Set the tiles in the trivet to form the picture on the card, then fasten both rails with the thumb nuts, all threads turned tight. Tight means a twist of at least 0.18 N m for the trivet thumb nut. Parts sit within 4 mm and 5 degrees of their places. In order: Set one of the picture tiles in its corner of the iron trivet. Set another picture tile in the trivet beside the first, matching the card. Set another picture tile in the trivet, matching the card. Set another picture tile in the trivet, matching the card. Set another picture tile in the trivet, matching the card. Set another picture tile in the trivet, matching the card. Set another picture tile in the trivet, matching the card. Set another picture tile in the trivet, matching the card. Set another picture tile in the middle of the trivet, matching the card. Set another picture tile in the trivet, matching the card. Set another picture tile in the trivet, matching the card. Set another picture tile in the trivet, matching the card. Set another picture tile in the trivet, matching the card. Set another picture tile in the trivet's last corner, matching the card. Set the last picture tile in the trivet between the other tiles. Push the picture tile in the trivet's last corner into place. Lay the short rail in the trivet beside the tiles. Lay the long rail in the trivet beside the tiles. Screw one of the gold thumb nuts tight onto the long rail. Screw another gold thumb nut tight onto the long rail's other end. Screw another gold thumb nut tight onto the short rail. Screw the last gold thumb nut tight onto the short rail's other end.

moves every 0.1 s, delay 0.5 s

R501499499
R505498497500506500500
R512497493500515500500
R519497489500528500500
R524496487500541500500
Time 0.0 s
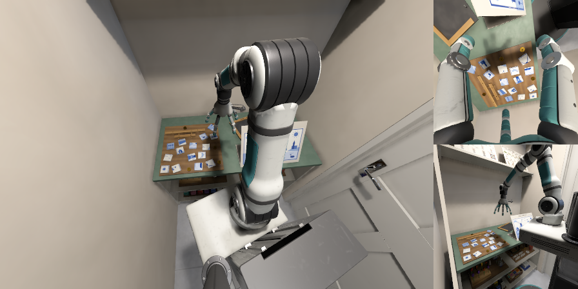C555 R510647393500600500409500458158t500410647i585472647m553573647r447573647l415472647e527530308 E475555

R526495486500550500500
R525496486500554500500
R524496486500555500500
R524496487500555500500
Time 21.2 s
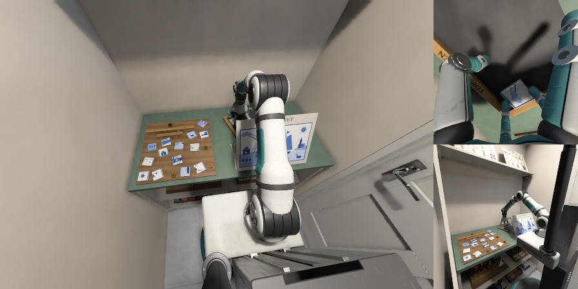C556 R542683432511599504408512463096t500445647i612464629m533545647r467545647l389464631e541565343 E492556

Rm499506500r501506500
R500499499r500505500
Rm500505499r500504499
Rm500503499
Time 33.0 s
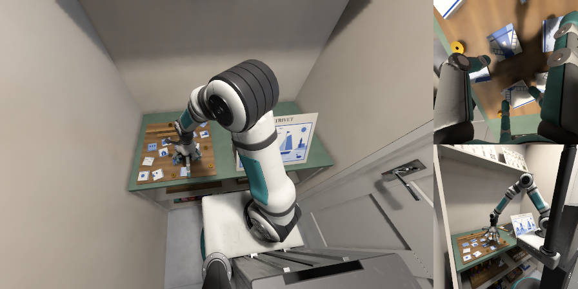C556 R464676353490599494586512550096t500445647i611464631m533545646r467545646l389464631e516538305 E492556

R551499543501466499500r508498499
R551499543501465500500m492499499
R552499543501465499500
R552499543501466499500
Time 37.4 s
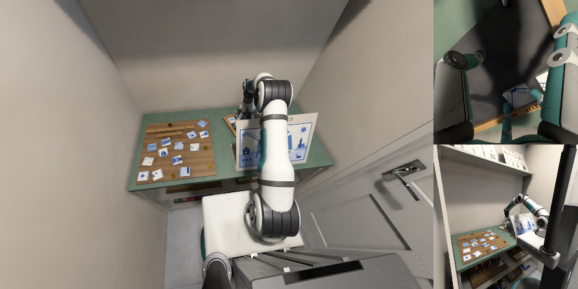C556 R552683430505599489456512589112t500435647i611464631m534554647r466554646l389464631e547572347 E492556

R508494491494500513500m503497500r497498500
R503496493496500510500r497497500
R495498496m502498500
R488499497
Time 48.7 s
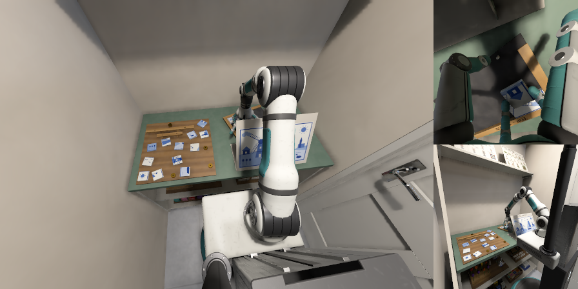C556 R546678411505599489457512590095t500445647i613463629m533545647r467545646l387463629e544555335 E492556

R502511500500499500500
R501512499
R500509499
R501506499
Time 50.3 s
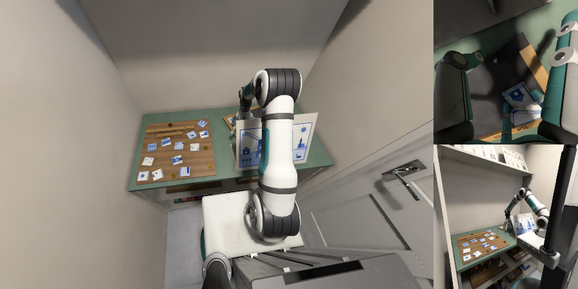C556 R546683411505599489457512589114t500435647i613463629m534555646r466555647l387463629e544558338 E492556

R508494491494500513500m503496500r497498500
R504496492496500510500r497497500
R496498496499500504500m501498500
R489499497
R486499497
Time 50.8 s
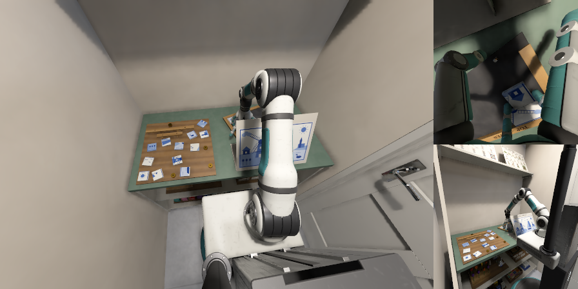C556 R546683411501599486456513589117t500435647i613463629m536557646r464556646l387463629e545558338 E492556

R487499498
R490499498
R495499498
hold
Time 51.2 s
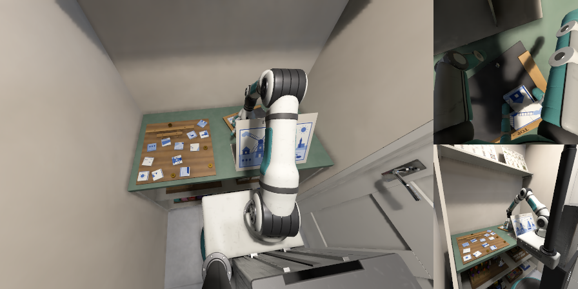C556 R544682408492598483455512589115t500435647i613463629m538553647r461554646l387463629e547558338 E492556

R500500499r501500501
hold
Rr501499501
hold
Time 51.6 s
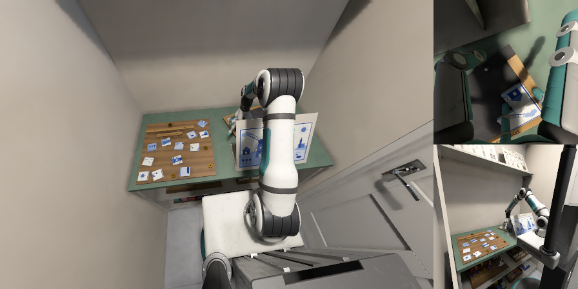C556 R540682408493598483455512589115t500435647i613463629m538553647r461553646l387463629e545558338 E492556

R502499500r502499500
R505498500
R506496500
R505493499
R503490499r499500500
R501488499
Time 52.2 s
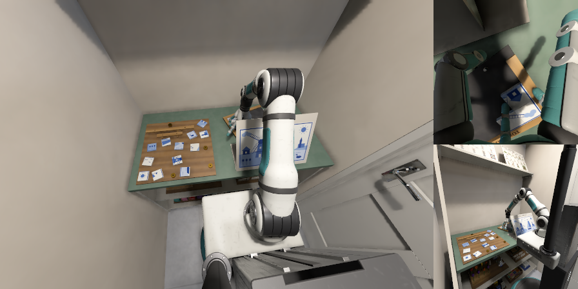C556 R540682408492598483455512589115t500435647i613463629m538553647r461553647l387463629e545558338 E492556

R500489499
hold
hold
hold
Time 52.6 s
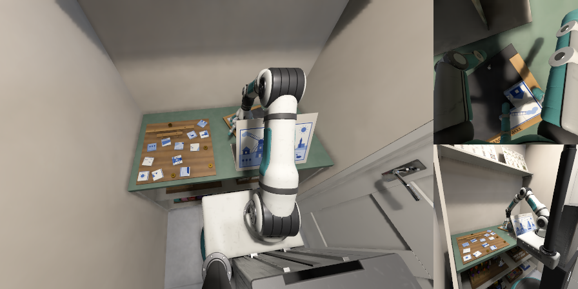C556 R542680408492598483455512589115t500435647i613463629m538553647r462553647l387463629e546557337 E492556

hold
hold
Rt500496501i496501503m502503501r498503501l504501503
Rt500488501i488504509m507509501r493510501l512504509
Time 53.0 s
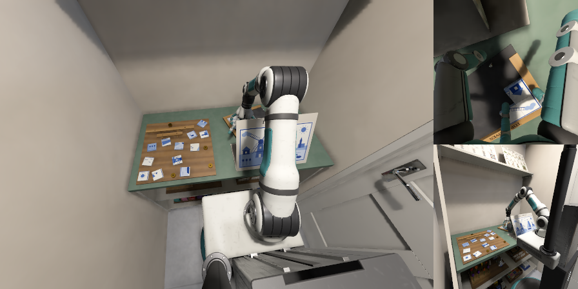C556 R542677408492598483455512589115t500435647i613463629m538553647r461552647l387463629e546556336 E492556

Rt500484501i479507514m511515501r489516501l521507514
Rt500480499i478507513m512516499r489516499l522507513
Rt500487499r492511499
Rt500492499
hold
Ri498501501l502501501
R500498499t500503500i497501501m499499500r501499500l503501501
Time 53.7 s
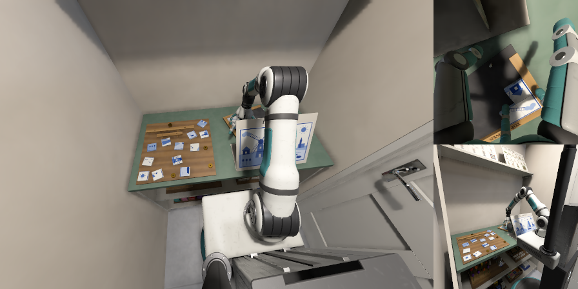C556 R542677408492598483455512589144t500421648i598468640m547565648r453565648l402468640e546556336 E492556

R497495498t500506500i494502501m497496500r503496500l506502501
R491492495t500509499i491503500m495493500r505493499l509503500
R479492489499498500500t500510500i490503500m494492500r506492500l510503500
R466494484499495500500t500509499i490503499m494491499r506492499l510503499
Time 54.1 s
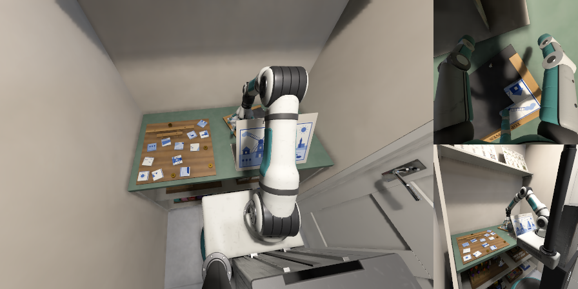C556 R542677408492598483455512589158t500410647i587472646m552572647r447573647l413472646e546556336 E492556

R454496478500491499500t500507500i490503500m494491500r506492500l510503500
R446497475500489498500t500506500i490503500m494491500r506491500l510504500
R443498473500488498500t500505500i495502500m497496500r506492500l505502500
R443499473500487498500t500506500i496502500m497496500r503497500l504502500
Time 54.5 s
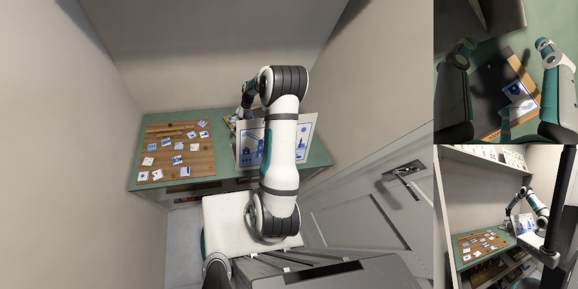C556 R539675407492598483455512588149t500418647i578474647m548567647r451567647l422474647e543553334 E492556

R443499473500486498500t500505500i500501500m499500500r500501500l501500500
R443499473500485499500t500500501i493502500m495494500r503495500l508502500
R443498473501485499500t500498500i499500500m499499500r500499500l501500500
R443498473501485498500t500501500i498500500m500499500r501498500l501500500
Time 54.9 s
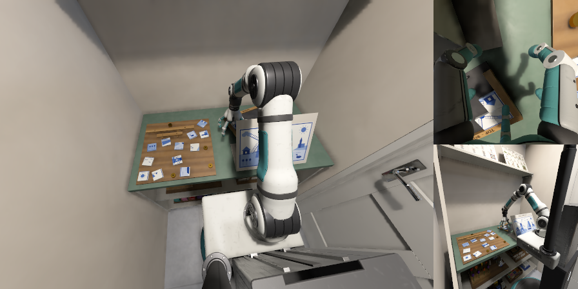C556 R518674397497598482443514581126t500427647i566478647m541556647r458557647l434478647e533549328 E492556

R443499473501484498500i498501500m500499500r501499500l501501500
R444499473501484498500t500507500i490503500m494492500r506492500l510503500
R444499473501484499500t500502500i501500500m500501500r500501500l499500500
R443499473501484499500t500501500i503499500r499502500l498499500
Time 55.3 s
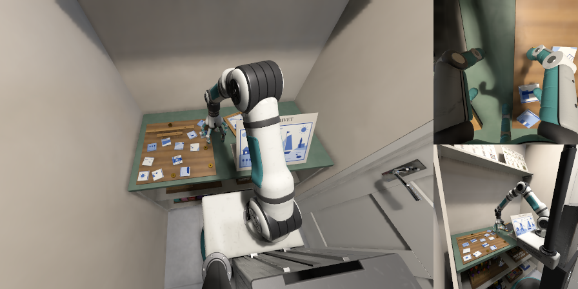C556 R493674385505598482427515567117t500431647i563480647m538553647r461553647l438480647e520548323 E492556

R443499473501485498500m503504500
R443499472501486499500l498499500
R444500472501486499500
R444500473502487499500
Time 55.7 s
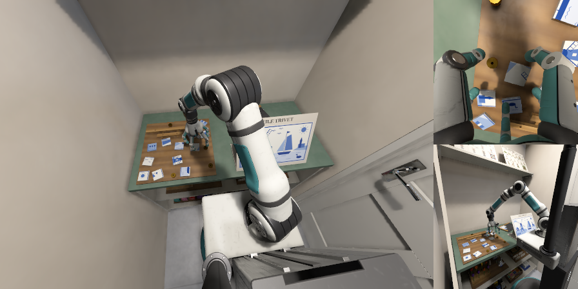C556 R468673374512598486414517548109t500435647i558481647m536549647r464549647l442481647e507549317 E492556

R445501474502488499500
R449502475501489500500
R459503480500492500500
R471504485501495500500
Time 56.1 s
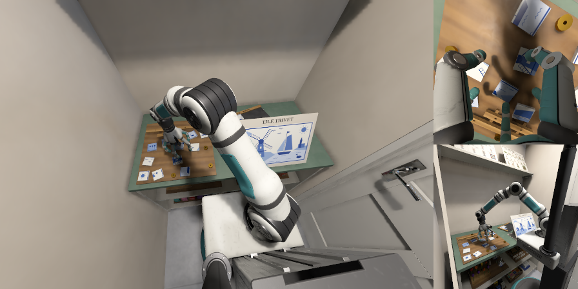C556 R443674362518598491406519528114t500434647i562480647m538552647r462552647l438480647e494555312 E492556

R485506492501497501500
R494506496500498501500
R499504499
hold
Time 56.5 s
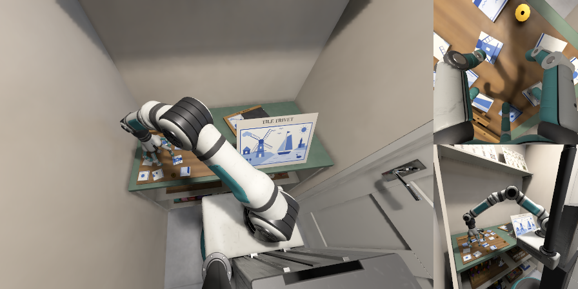C556 R420675351521598497403521511114t500434647i562480647m538552647r462553647l438480647e482564307 E492556

hold
hold
hold
hold
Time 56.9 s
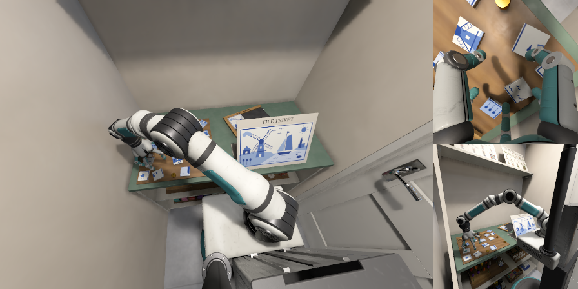C556 R413677348521598498403521507114t500434647i562480647m538552647r462553647l438480647e479568306 E492556

R502499499
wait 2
R501498500
hold
R501500499
R501504499
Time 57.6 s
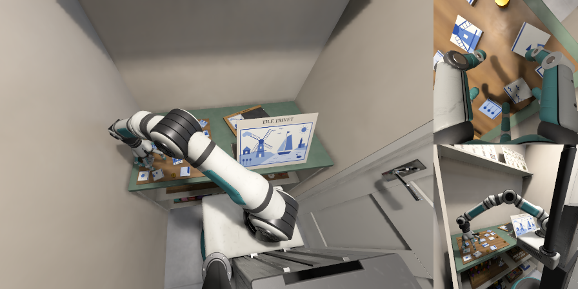C556 R414678348521598498402521507114t500434647i562480647m538552647r462553647l438480647e479567306 E492556

R501509499500501500500
R501509499
R501508499t500503500i499500500m499499500r501499500l501501500
R501505499t500506500i495501500m497496500r503496500l504502500
R502503499t500509500i492503500m495493500r505493500l508503500
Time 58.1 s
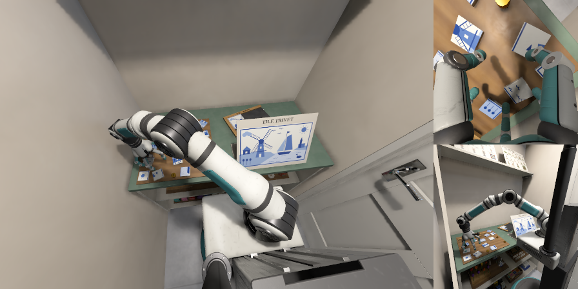C556 R413678349521598498402521507114t500434647i562480647m538552647r462553647l438480647e479568306 E492556

R501502499t500510500i490503500m494491500r506492500l510503500
R501501500i495502500m497496500r503496500l504501500
R500501500t500503500i495502500m500501500r500501500l505501500
R500501499i498501500m498499500r502499500l502501500
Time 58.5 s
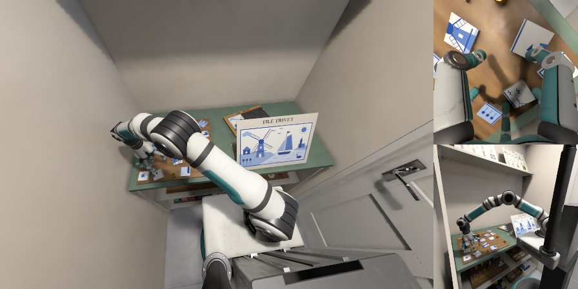C556 R413682348521598498403521508113t500436647i562480647m538552647r462552647l439480647e478570307 E492556

R499501499t500504499i492502499m494493499r505494499l508503499
R499502499t500510498i486504498m489487498r510488498l514505498
Rt500513497i482506496m486484496r513485497l518506496
R501500499t500498501i503499501m497502501r503500501l497499501
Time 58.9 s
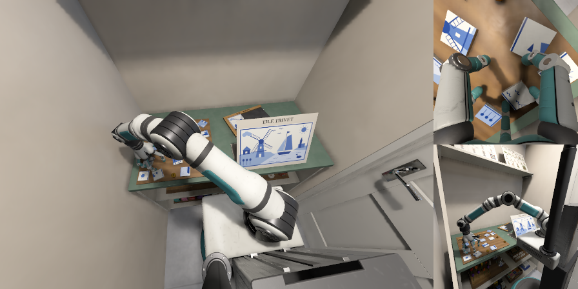C556 R413683349520598498402521508096t500446647i553483647m534545647r466546647l447483647e478570307 E492556

R501496499m499506501r503503501
R501492499m500508501r502505501l489496502
R501487499t500497500m497506500r504504500
R501484499m495504500r505503500
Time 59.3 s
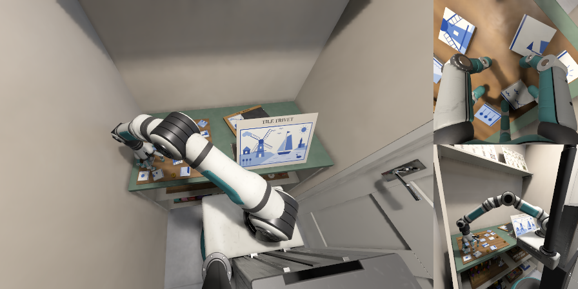C556 R412684349520598498402520508084t500453646i543486646m533538646r466540646l457486646e478571307 E492556

R501488499m494503500r505503500
Rm494500500r506501500
Rm493499499
Rm493498499r507499500
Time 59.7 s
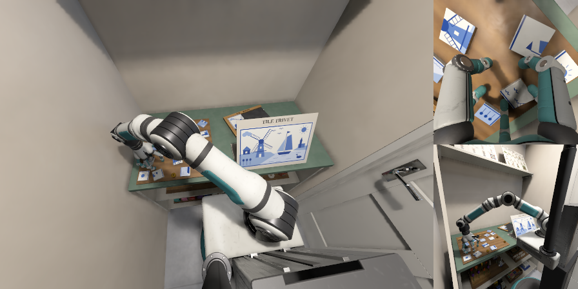C556 R412682349521598498403521508090t500449647i548484647m534542647r466541647l452484647e478570307 E492556

Rm492497499r507498499
Rm492497499r508498499
R502497500t500497500i503499500m493499499r507499499l497499500
R504493501t500496500i504499500m494499499r506501499l496499500
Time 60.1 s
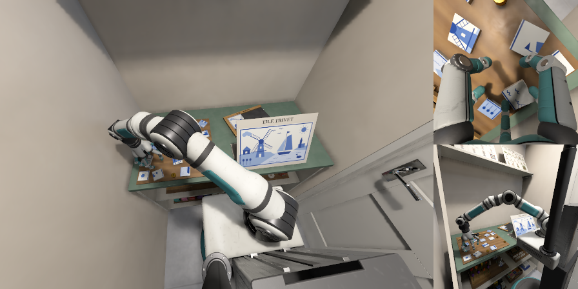C556 R412678349521598498403521508094t500448647i549484647m534546647r467545647l451484647e479569306 E492556

R508489504t500497500
R520489510501499500500m493499499
R532491518501498500500r507499499
R543494525500497501500
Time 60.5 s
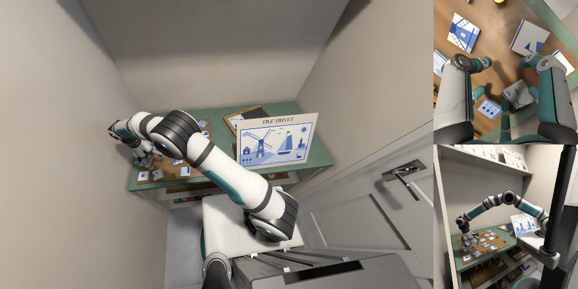C556 R412678349521598498403521508093t500448647i549484647m533545647r467544647l451484647e479569306 E492556

R551495530500496500500
R555496532500495500500
R555498531500495500500r507498500
R554498531500495500500
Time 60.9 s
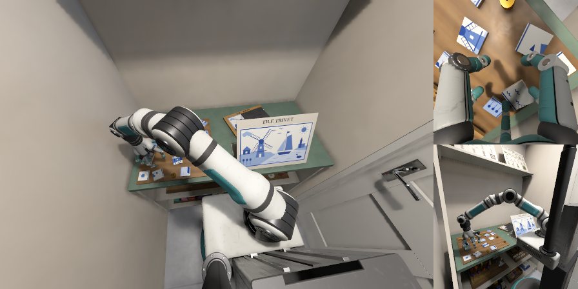C556 R418675352521598499402521507096t500445647i552483647m533545646r467546647l447483647e484563307 E492556

R554498532500495499500r508498500
R554499532501495499500
R555499531501494500500
R554498531500494500500m492498500r508498499
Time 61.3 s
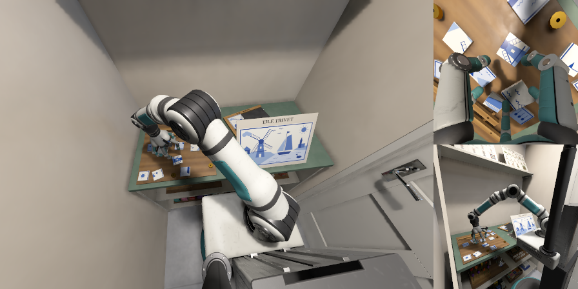C556 R440674366520598500402520501096t500445647i553483647m533545646r467546646l447483647e495555312 E492556

R555499532500494499500
R554499532501494499500
R554498532501494500500r508498499
R555498532501494500500
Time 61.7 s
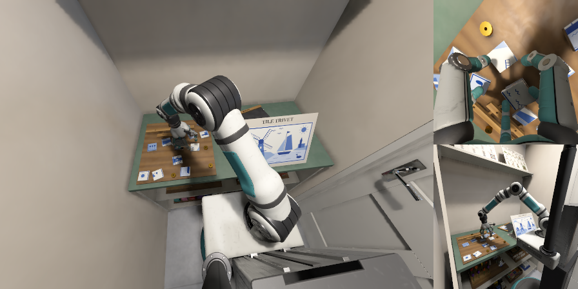C556 R463674380520598502402520493096t500445647i553483647m533545646r467546647l447483647e506551317 E492556

R555499532500494500500
R554499531500494500500m491498499
R554499532501494499500
R554499531501494499500
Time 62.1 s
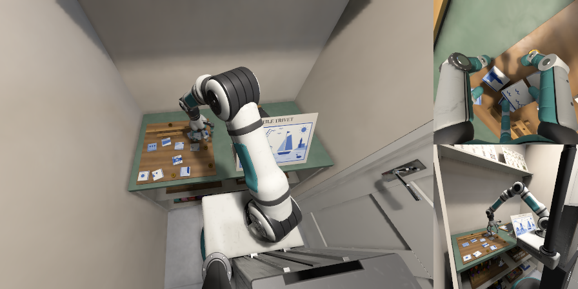C556 R486674394520598503403520484096t500445647i553483647m533545647r467545647l447483647e516550323 E492556

R554499532501494500500m491497499
R555499532501494500500
R555499532500495500500
R554499532500495500500
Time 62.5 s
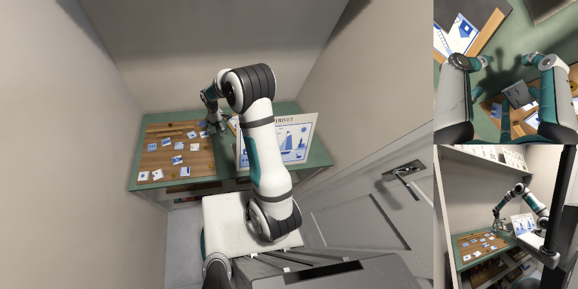C556 R510674409519598505405520475096t500445647i553483647m533545647r467545647l447483647e526552329 E492556

R554499531501495499500
R553500530501496499500
R550501529501497500500m490497499
R540502523501497500500
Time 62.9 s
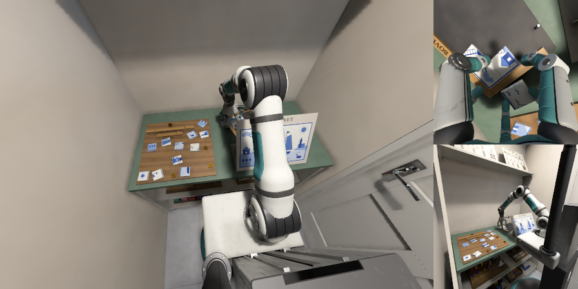C556 R533674423519598507408520466095t500445647i553483647m533545647r467545647l447483647e536557336 E492556

R528503516
R516504509
R508505504500499500500
R503503501
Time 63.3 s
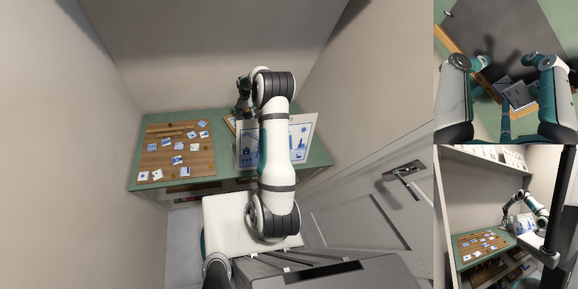C556 R556674438519598508411520460095t500445647i553483647m533545647r467545647l447483647e546566343 E492556

hold
hold
Rm490498499
Rr509498500
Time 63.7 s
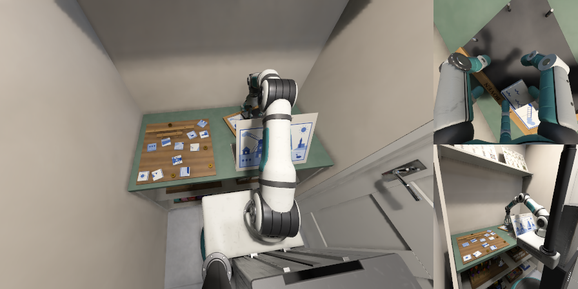C556 R567676444518598509411520458095t500445647i553483647m533545647r467545646l447483647e550572346 E492556

hold
hold
R499499498
hold
Rr509498499
